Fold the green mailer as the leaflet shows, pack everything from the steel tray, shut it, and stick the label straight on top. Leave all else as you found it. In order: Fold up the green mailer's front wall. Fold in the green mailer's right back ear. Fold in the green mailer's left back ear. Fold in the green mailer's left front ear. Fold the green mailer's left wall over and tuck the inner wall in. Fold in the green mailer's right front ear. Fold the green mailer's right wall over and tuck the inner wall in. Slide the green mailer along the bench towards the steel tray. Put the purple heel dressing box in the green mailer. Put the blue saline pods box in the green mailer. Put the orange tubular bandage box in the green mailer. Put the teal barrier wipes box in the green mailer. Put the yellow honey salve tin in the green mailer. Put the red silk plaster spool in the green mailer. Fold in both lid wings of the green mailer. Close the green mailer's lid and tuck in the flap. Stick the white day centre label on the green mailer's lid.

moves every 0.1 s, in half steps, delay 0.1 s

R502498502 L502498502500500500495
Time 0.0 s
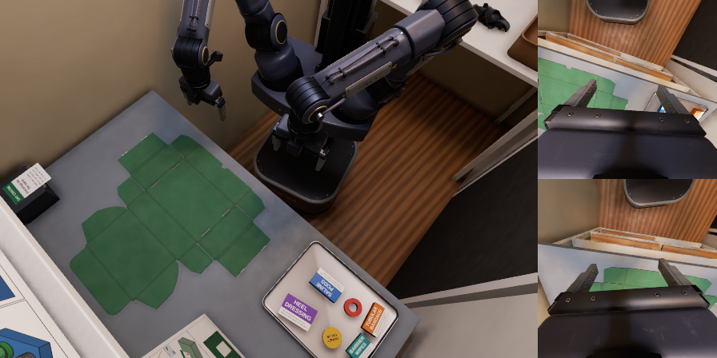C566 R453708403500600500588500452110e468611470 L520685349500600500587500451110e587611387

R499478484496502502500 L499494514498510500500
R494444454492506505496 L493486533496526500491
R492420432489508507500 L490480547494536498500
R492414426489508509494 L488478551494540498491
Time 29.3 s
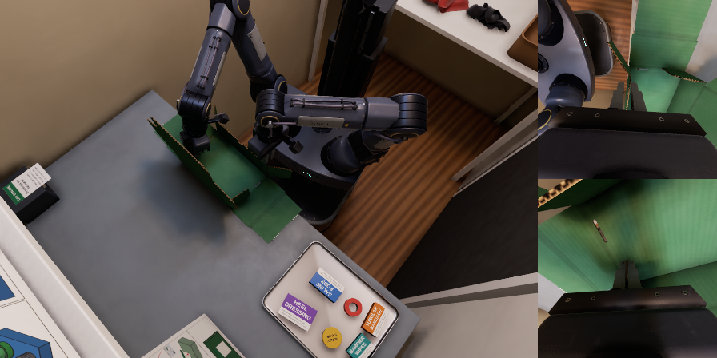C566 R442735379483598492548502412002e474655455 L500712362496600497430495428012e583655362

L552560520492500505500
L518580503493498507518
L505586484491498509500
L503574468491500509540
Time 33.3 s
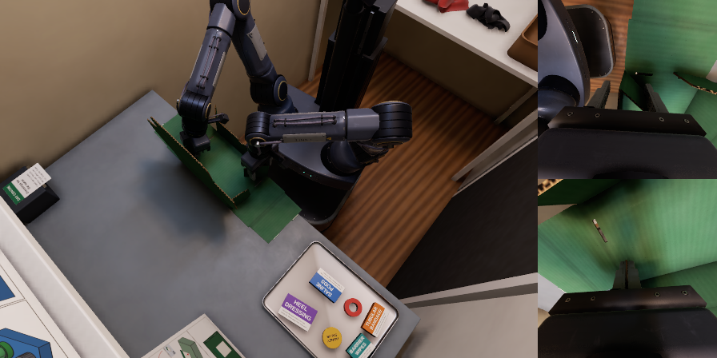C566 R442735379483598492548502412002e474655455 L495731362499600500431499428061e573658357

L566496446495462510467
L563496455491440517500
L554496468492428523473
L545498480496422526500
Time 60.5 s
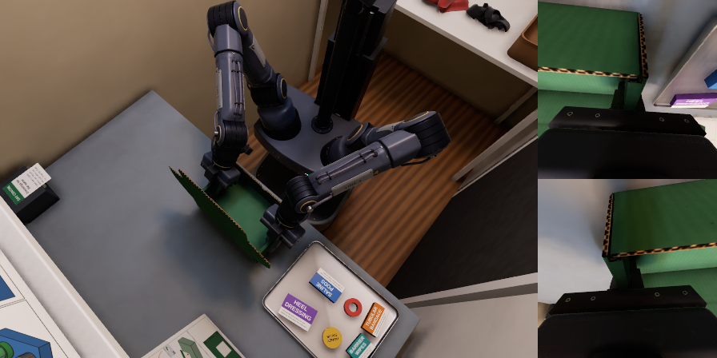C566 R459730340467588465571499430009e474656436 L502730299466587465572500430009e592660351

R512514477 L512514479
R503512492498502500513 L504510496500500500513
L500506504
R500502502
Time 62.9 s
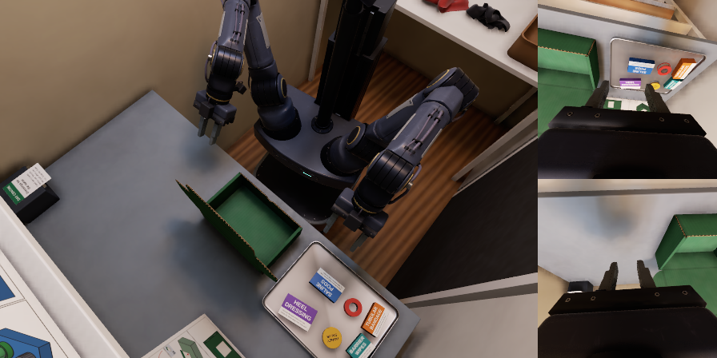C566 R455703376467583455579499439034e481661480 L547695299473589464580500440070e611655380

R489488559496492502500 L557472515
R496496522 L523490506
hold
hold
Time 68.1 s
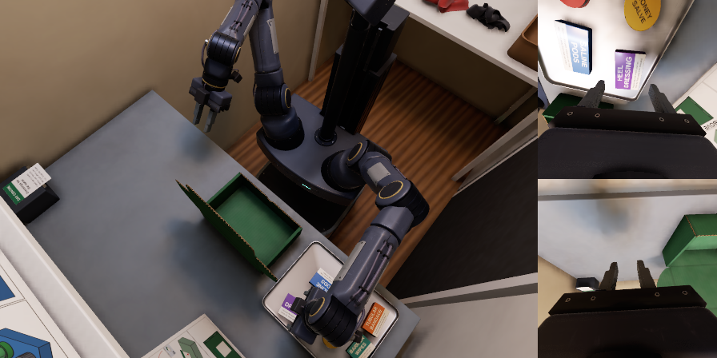C566 R452701382464581454578499438034e491667484 L520723258482598511449500414080e578675314

L502556504
L502548502500498500478
L502528502
L500516500500500500500
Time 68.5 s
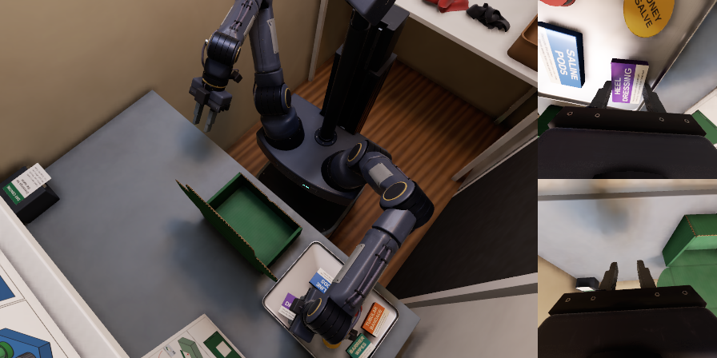C566 R452700382464581454578499438034e491667484 L520732259482598510450500414056e580675313

hold
L500510500
L500480500
L502444502500498500500
L507416511498484500500
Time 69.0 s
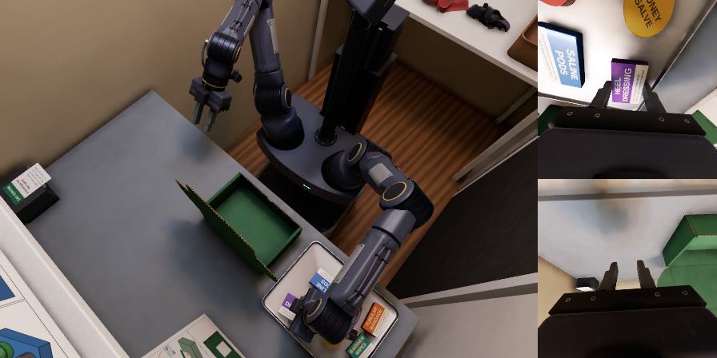C566 R452701382464581454578499438034e491667484 L520731259482598511450500414056e580675313

L516416525500470500500
L525434536500458500500
L528452542500450500500
L530462546500444500500
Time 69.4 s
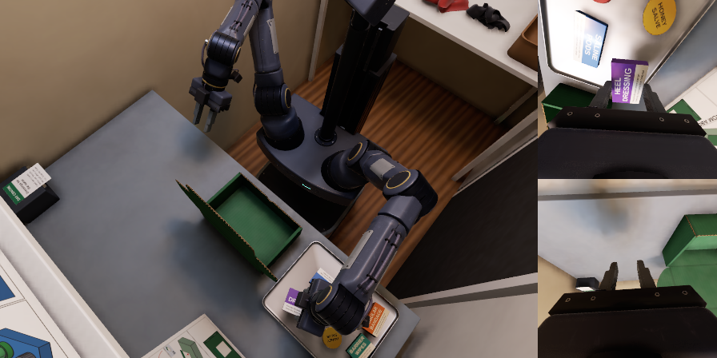C566 R452701382464581454578499438034e491667484 L522717261481598508463500407056e582669320

L528468546500444500500
L518470551500444500500
L505476556502446500500
L483484564502448500500
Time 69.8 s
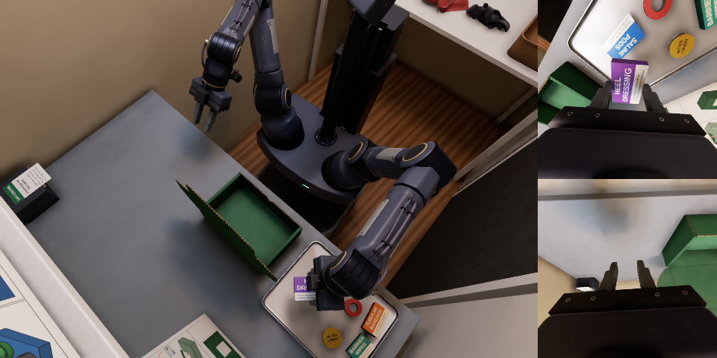C566 R452701382464581454578499438034e491667484 L528709272479598498507499400056e591661332

L464494569500448500500
L442504573500452500500
L428512572500458500500
L421516571500464500500
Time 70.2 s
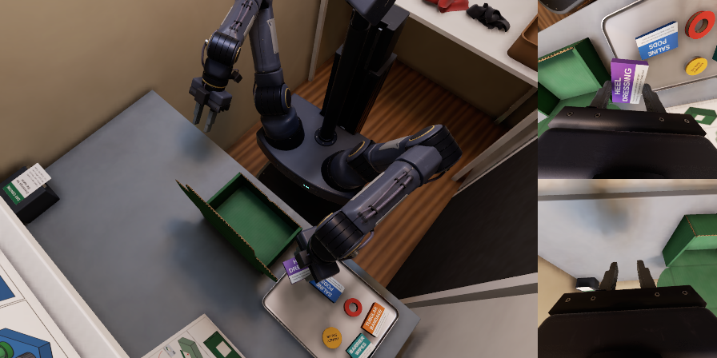C566 R452701382464581454578499438034e491667484 L521708286481598491542500409056e593658340

L420516573500464502500
L421516571500462502500
L427516564500464500500
L453510544500478500500
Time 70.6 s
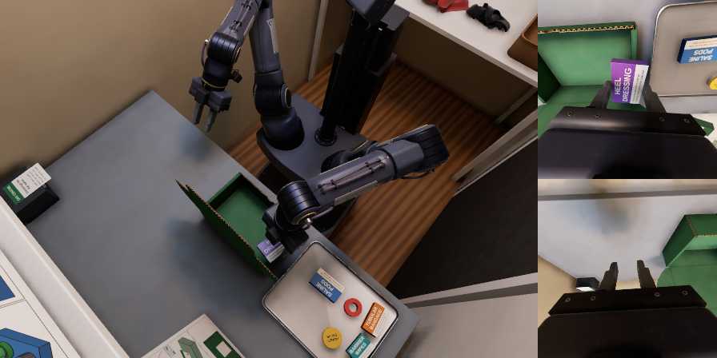C566 R452701382464581454578499438034e491667484 L504711300484598486565500424056e585657340

hold
hold
hold
hold
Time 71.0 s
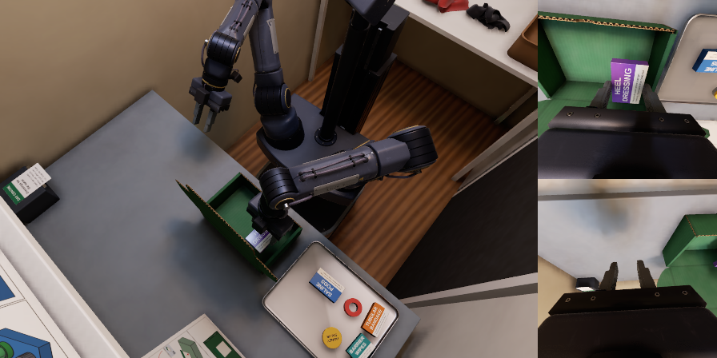C566 R452701382464581454578499438034e491667484 L498713306486598485572500431056e581657340

hold
L502498500
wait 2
L502534500
L502570500
L502588500
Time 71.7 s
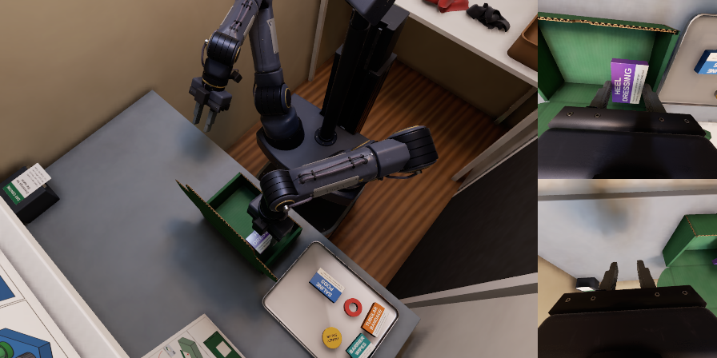C566 R452701382464581454578499438034e491667484 L498717306486598485572499430056e581657340

L502582502e497508484
L502564502
L502542502500498502510
L502518502500498500509
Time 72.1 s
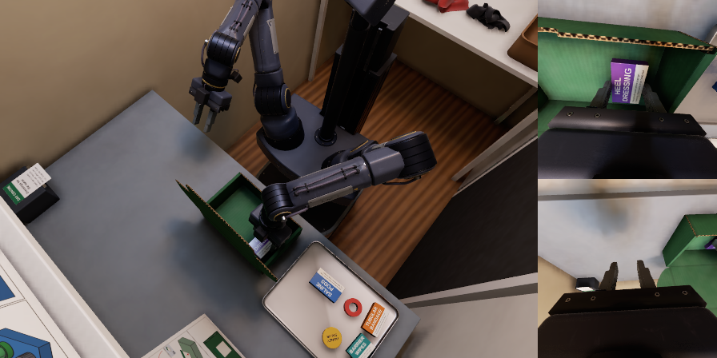C566 R452701382464581454578499438034e491667484 L498732306486598485572500431056e580659337

hold
hold
L500494500
L502456502
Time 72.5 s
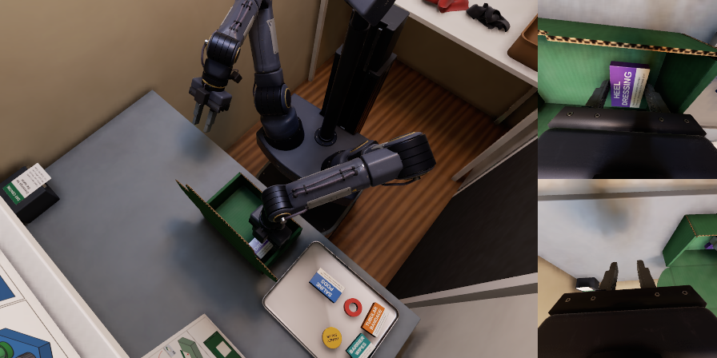C566 R452701382464581454578499438034e491667484 L498735306486598485572499431065e579659336

L502418502
L502396500
L507398493500496500500
L530426475500478500500
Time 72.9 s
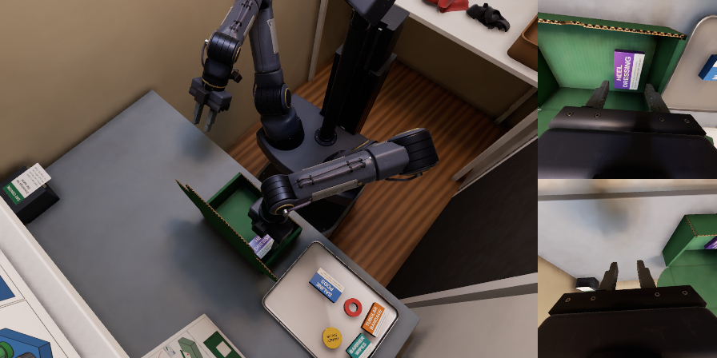C566 R452701382464581454578499438034e491667484 L498718306486598485573500431065e581658338

L554454453500458500503
L570476442500446500500
L571484438500444500505
L571486438500444500500
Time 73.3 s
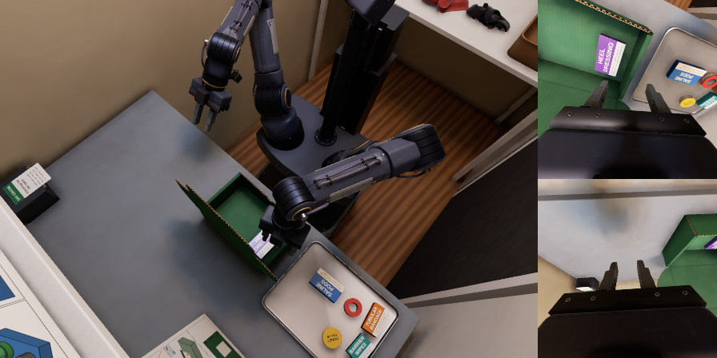C566 R452701382464581454578499438034e491667484 L509709296491598481590500456070e585657340

L571488440500444500500
L572486442500446500500
L570488444500446500500
L564496451498444500500
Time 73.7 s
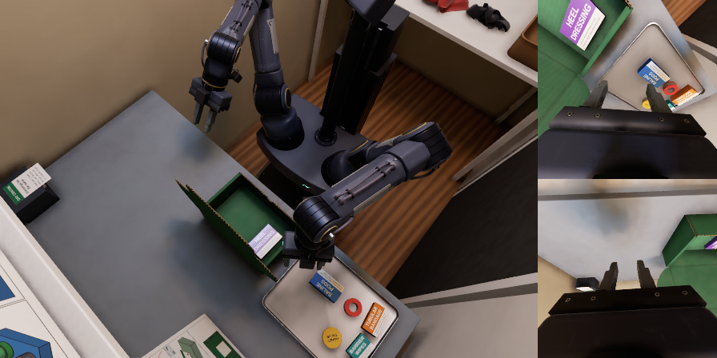C566 R452701382464581454578499438034e491667484 L524707283499598480600500495070e588657341

L555506463498444500503
L542514478500446498500
L537522487500444498500
L530526494500444500500
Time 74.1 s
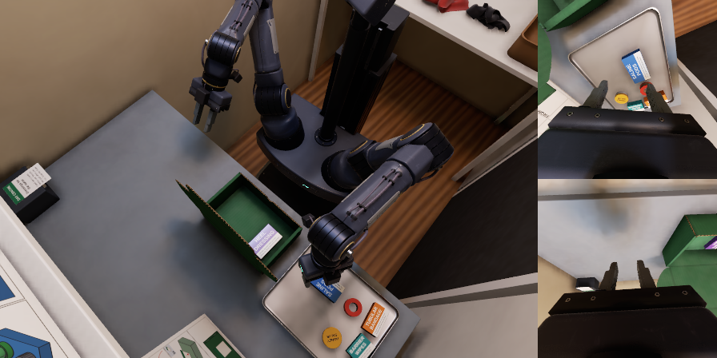C566 R452701382464581454578499438034e491667484 L535708276507598481594500535070e588657340

L530528498500444500500
L528530498500444500500
L524528500500448500500
L516516501500466500500
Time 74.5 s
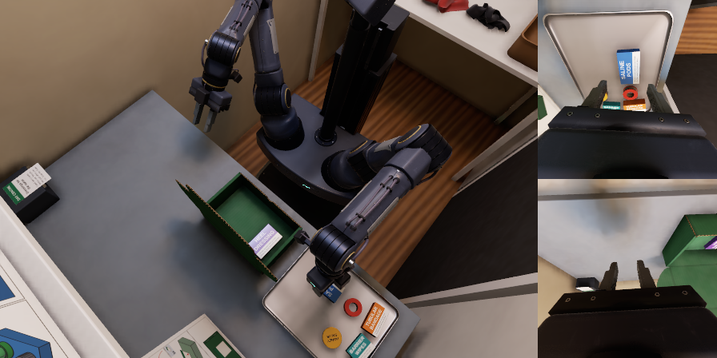C566 R452701382464581454578499438034e491667484 L541715275514598485572500569073e587657340

hold
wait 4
L500500502
hold
hold
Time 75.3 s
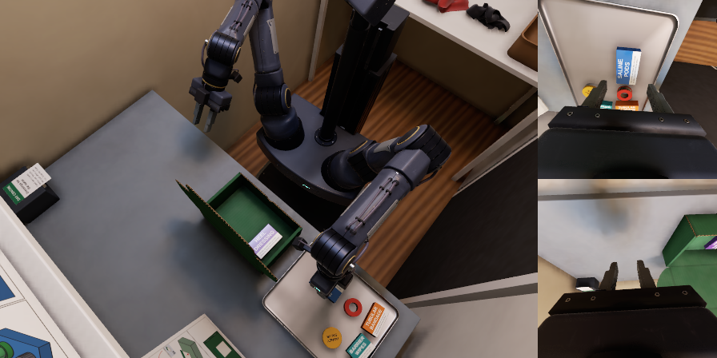C566 R452701382464581454578499438034e491667484 L542716275516598487565500576073e587658339

L500498502
hold
L500502502500500500495
L502522500
L502542500500500500491
L502552500
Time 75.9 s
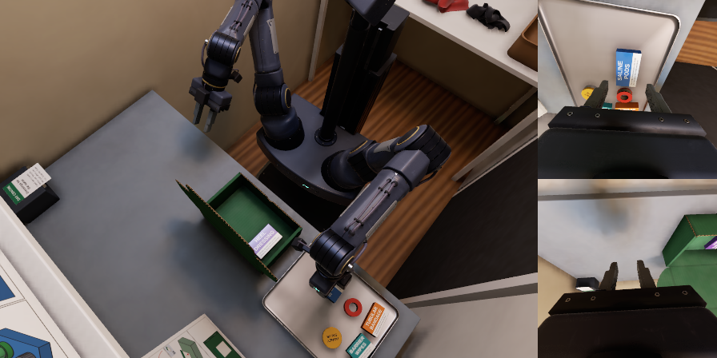C566 R452701382464581454578499438034e491667484 L542719275516598487565500576064e587658339

L502550500
L502544500
L502536500
L502530500
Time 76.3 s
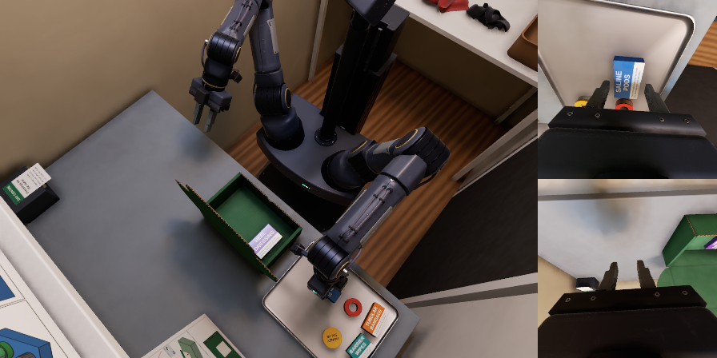C566 R452701382464581454578499438034e491667484 L542729275516598487565499576064e586658338

L502526502498498500474
L502516502
hold
hold
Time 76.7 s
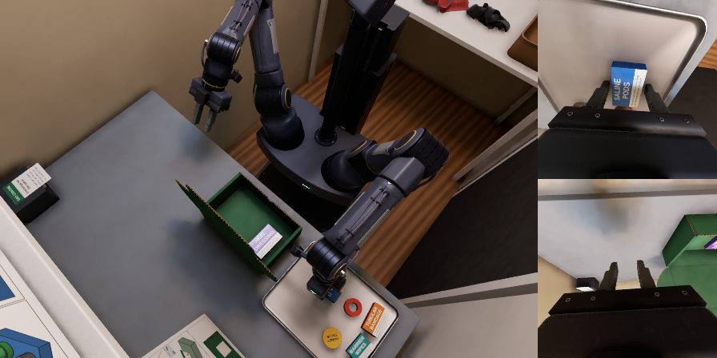C566 R452701382464581454578499438034e491667484 L542734275516598486564500577064e586658337

hold
hold
L500492502
L500462502
